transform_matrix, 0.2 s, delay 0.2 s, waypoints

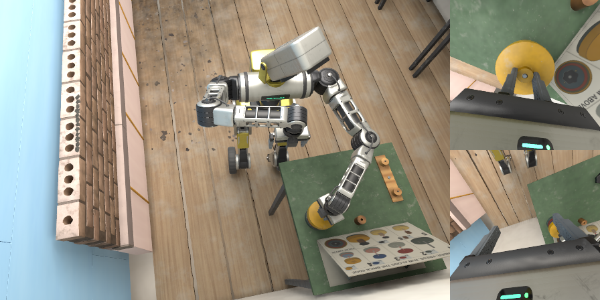R 341 9 357, 0 0 -100, 0 100 0, 110. L 566 172 113, 0 0 -100, 93 37 0, 31. Base. Camera 783 -216 1401, -39 -1 -92, 6 100 -3
right matrix: -1.000 0.001 0.000 0.341 0.001 1.000 0.001 0.009 0.000 0.001 -1.000 0.357; gripper: 0.110
left matrix: -0.365 0.931 -0.002 0.566 0.931 0.365 0.004 0.172 0.005 0.000 -1.000 0.113; gripper: 0.031
base: 0.000 0.000 0.000

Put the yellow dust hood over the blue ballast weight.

right matrix: -1.000 0.001 0.000 0.342 0.001 1.000 0.001 0.009 0.000 0.001 -1.000 0.357
left matrix: -0.366 0.931 -0.003 0.566 0.931 0.366 -0.002 0.172 -0.001 -0.003 -1.000 0.083; gripper: 0.000
